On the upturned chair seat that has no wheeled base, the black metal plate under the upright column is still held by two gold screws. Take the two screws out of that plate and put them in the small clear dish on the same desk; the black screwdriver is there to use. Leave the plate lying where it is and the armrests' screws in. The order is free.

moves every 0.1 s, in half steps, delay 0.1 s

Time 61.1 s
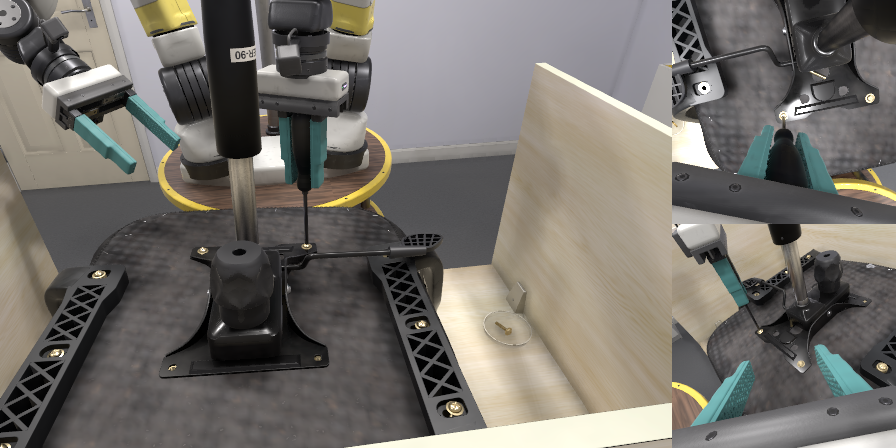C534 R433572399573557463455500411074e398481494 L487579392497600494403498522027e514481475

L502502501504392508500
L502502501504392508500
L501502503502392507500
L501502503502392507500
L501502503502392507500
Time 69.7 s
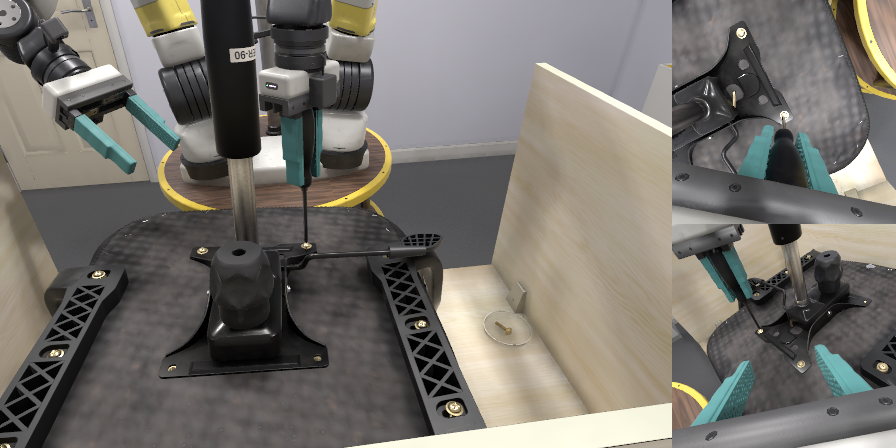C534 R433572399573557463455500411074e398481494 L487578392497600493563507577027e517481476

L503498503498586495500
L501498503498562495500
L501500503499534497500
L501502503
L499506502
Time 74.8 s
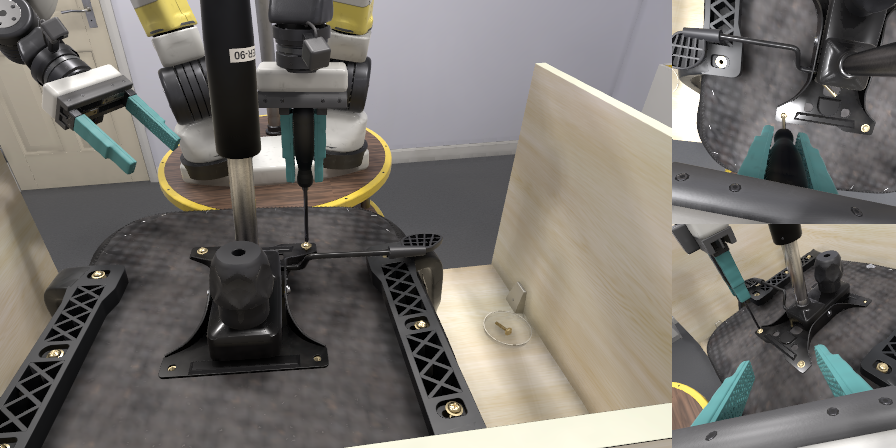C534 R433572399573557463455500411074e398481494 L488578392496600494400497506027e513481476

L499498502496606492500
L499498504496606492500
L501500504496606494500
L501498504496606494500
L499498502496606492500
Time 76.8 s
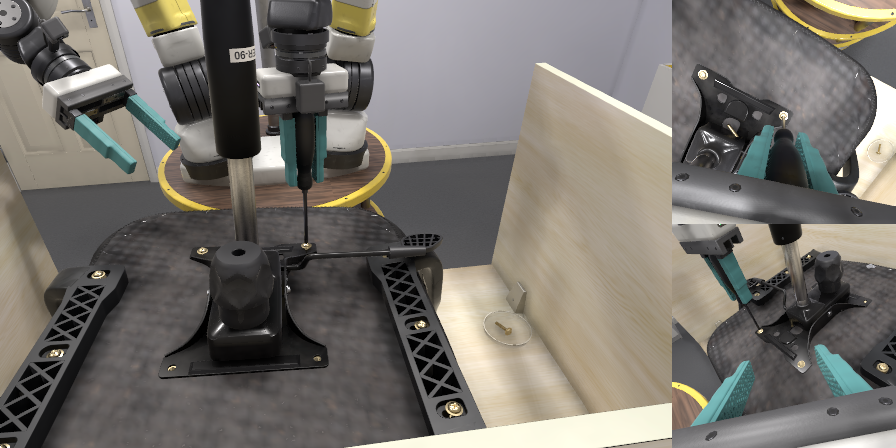C534 R433571399573557463455500411074e398481494 L487579392497600494591505541027e517481475

L497502501502406507500
L500502500503396510500
L500502500503392510500
L498502499504392508500
L498502499502392507500
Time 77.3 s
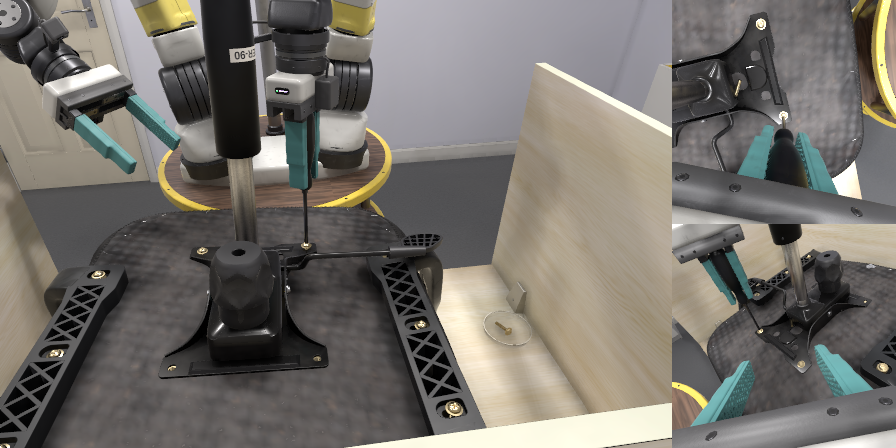C534 R433571399573557463455500411074e398481494 L487579392497600494515506599027e515481475

L500502500502394507500
L500502500502394507500
L501502498502392507500
L503502499502392507500
L502502501501392509500
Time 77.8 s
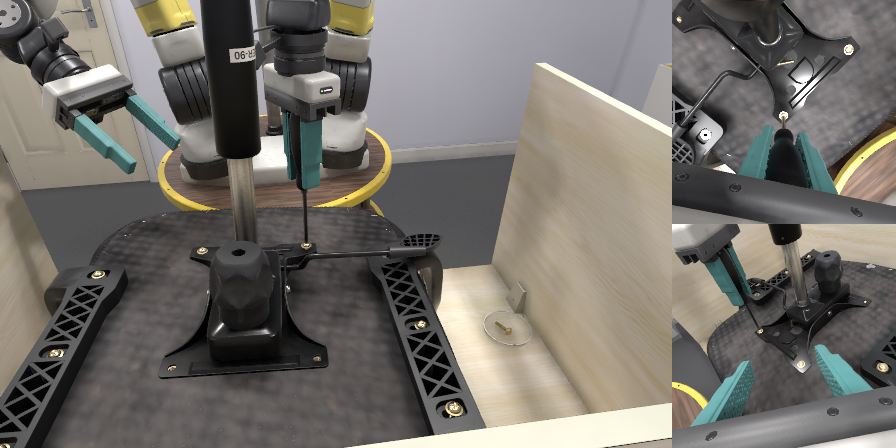C534 R433572399573557463455500411074e398481494 L487579392497600494425502566027e513481475

L502502501502392507500
L502502501502392507500
L502502501502392507500
L504502501502392507500
L504502501502392507500
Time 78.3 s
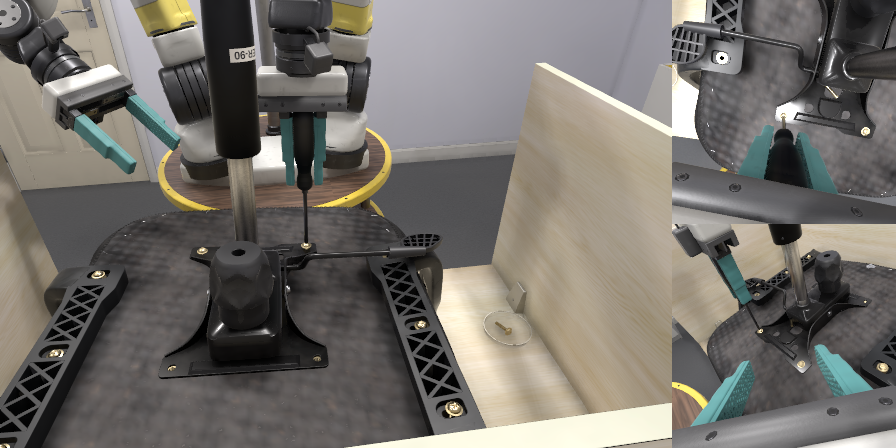C534 R433572399573557463455500411074e398481494 L487579392497600494404495472027e512481476

L503502503502392507500
L501502503502394505500
L501502503502394505500
L503502503502392507500
L503502503502392507500
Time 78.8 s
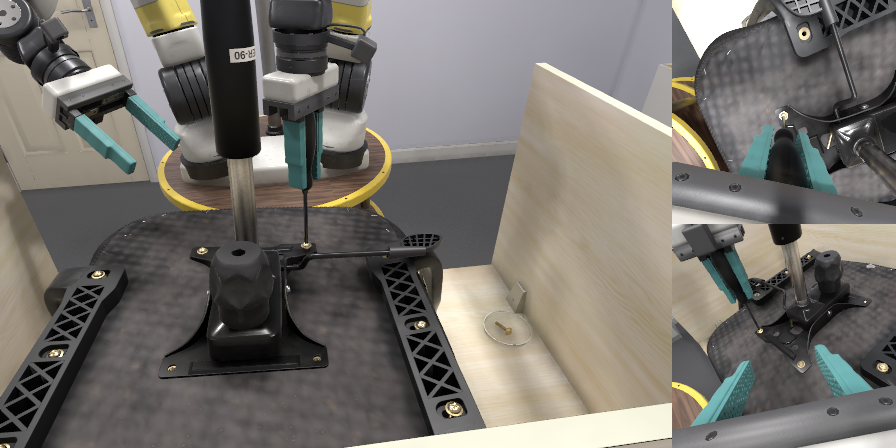C534 R433572399573557463455500411074e398481494 L488579392497600494462493408027e511480476

L501502504502396507500
L501502504502414505500
L501502503503436503500
L501502503501464503500
hold
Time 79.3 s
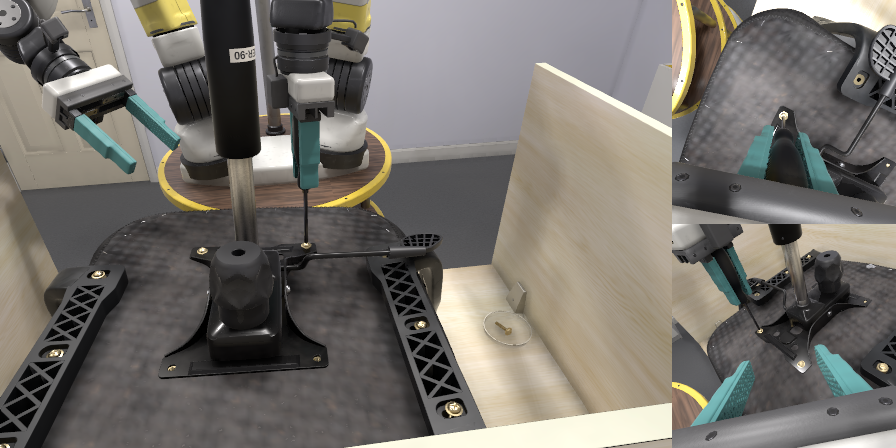C534 R433572399573557463455500411074e398481494 L488579392497600494537495407027e510480477

hold
hold
L501496503
L501490503500504500500
L501490503499522497500
L501494503499546497500
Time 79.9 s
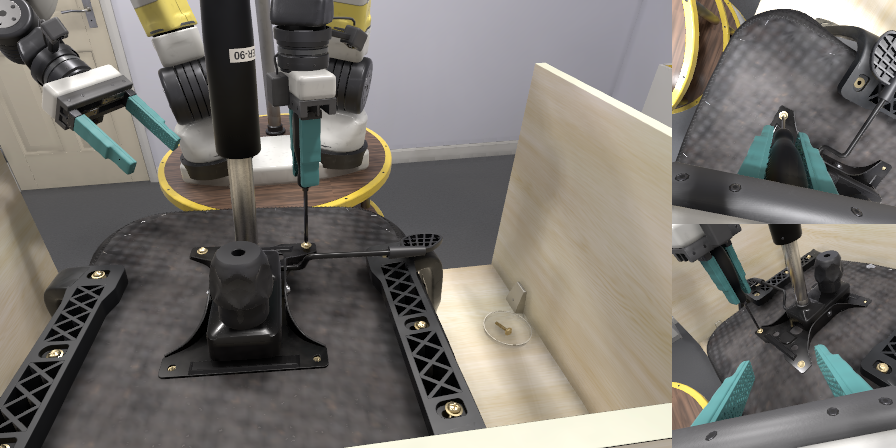C534 R433572399573557463455500411074e398481494 L488578392497600493536495407027e510480477

L499496502498574495500
L500498500498596495500
L502498501496604494500
L502498501496604494500
L499498502496604492500
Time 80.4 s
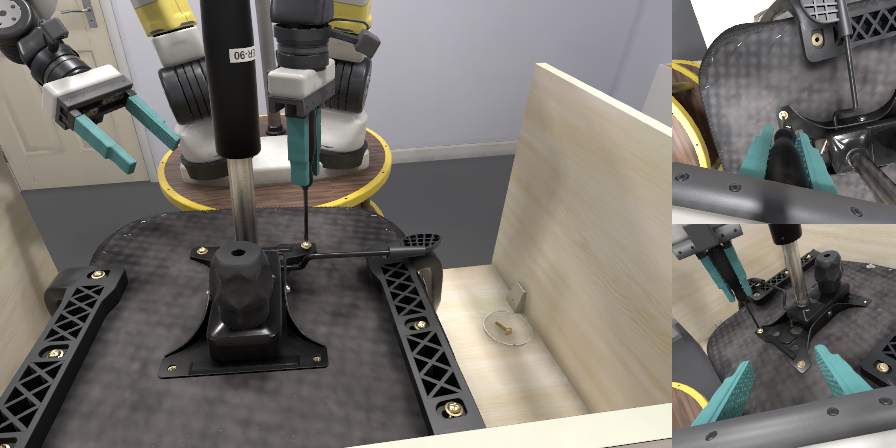C534 R433572399573557463455500411074e398481494 L488577392496600493458492409027e511480477

L499498502496606492500
L500498500496606492500
L499498502496606492500
L499498502496606492500
L499498502498606495500
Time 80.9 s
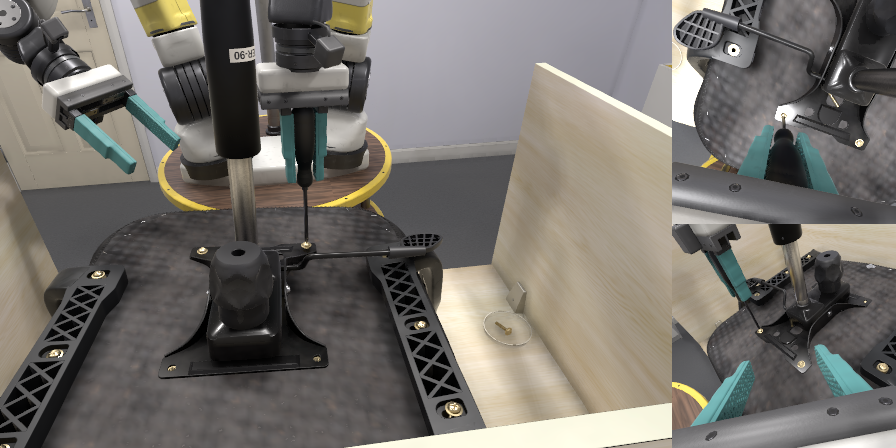C534 R433572399573557463455500411074e398481494 L487577392497600493401496486027e512480477

L501498503498606495500
L499498502496606492500
L499498504494606492500
L499498504496606492500
L501498504496606492500
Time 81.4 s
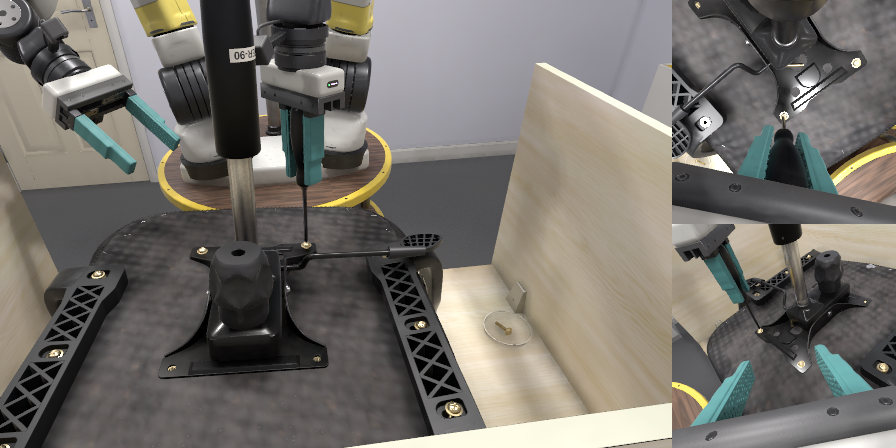C534 R433572399573557463455500411074e398481494 L487577392497600493435503576027e513481476

L501500503496606494500
L501498504496606494500
L501498504496606492500
L501498504496604492500
L501500503496604492500
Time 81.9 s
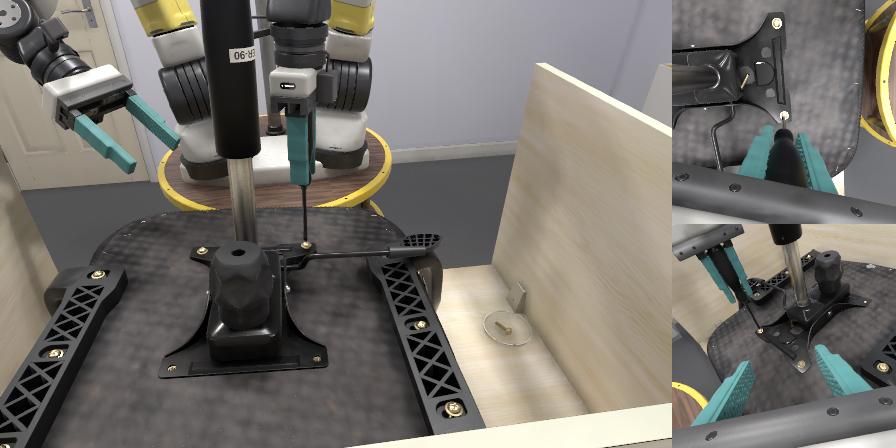C534 R433572399573557463455500411074e398481494 L487577392497600493529507596027e514481476

L501498503496606492500
L501498504498602495500
L501498504498584495500
L501500503497562497500
L503500503499534497500
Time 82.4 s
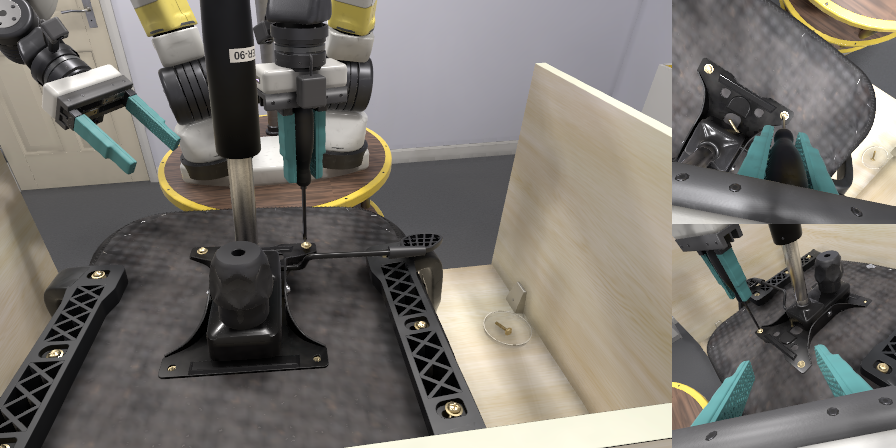C534 R433572399573557463455500411074e398481494 L487577392497600493592505539027e516481476

L501500503500512500500
L499504502
L499508502500496500500
L500506500500476500500
L499502502501452504500
